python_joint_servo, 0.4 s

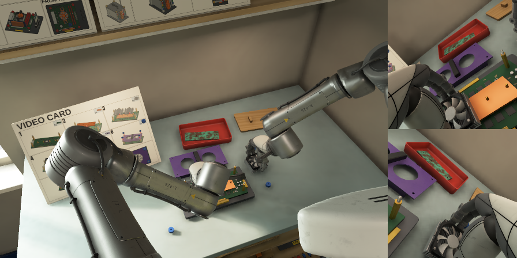R joints 99 46 -125 102 -137 39 -73, 627 -184 846, 0 -1 -100, 100 4 0, 57, tips 13 14 134, 26 87 136, 6 88 135, -11 46 60. L joints 92 38 -117 124 34 -70 129, 563 44 878, -1 1 -100, -100 -3 1, 62, tips 12 -12 134, 26 -89 135, 7 -92 135, -11 -46 60. Torso joints 731. Base. Camera 33 223 1734, 67 -19 -72, -31 -95 -3
right.servo_j([1.734, 0.805, -2.179, 1.782, -2.388, 0.685, -1.274])
right.gripper.move(0.057)
right.move_thumb(0.013, 0.014, 0.134)
right.move_index(0.026, 0.087, 0.136)
right.move_middle(0.006, 0.088, 0.135)
right.move_ring(-0.011, 0.046, 0.060)
left.servo_j([1.610, 0.666, -2.046, 2.166, 0.595, -1.225, 2.246])
left.gripper.move(0.062)
left.move_thumb(0.012, -0.012, 0.134)
left.move_index(0.026, -0.089, 0.135)
left.move_middle(0.007, -0.092, 0.135)
left.move_ring(-0.011, -0.046, 0.060)
torso.move(0.731)
base.move(0.000, 0.000, 0.000)

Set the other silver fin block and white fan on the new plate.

right.servo_j([1.734, 0.805, -2.180, 1.781, -2.387, 0.684, -1.275])
right.gripper.move(0.042)
right.move_thumb(0.013, 0.037, 0.130)
right.move_index(0.025, 0.075, 0.134)
right.move_middle(0.006, 0.078, 0.134)
left.gripper.move(0.076)
left.move_thumb(0.011, -0.005, 0.134)
left.move_index(0.026, -0.095, 0.135)
left.move_middle(0.007, -0.099, 0.136)
left.move_ring(-0.011, -0.045, 0.066)
